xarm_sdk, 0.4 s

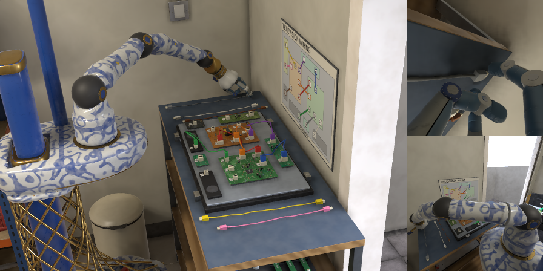R 697 391 13, 66 -2 -75, 75 -2 66, 41, tips 0 28 102, 24 14 146, -25 14 147. Base. Camera 105 -1732 1053, 16 86 -49, 97 -22 -6
arm.set_servo_cartesian([696.6, 390.7, 12.7, 138.7, 0.0, 88.4])
arm.set_gripper_position(243)
arm.move_thumb(0.0, 28.1, 102.4)
arm.move_index(24.3, 14.2, 146.3)
arm.move_middle(-25.0, 14.3, 147.2)
base.move(0.0, 0.0, 0.0)

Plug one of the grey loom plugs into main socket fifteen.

arm.set_servo_cartesian([696.7, 390.9, 9.3, 138.7, 0.0, 88.5])
arm.move_thumb(0.0, 28.3, 103.1)
arm.move_index(24.3, 14.3, 146.2)
arm.move_middle(-25.3, 13.9, 147.2)
base.move(0.0, 0.1, 0.0)
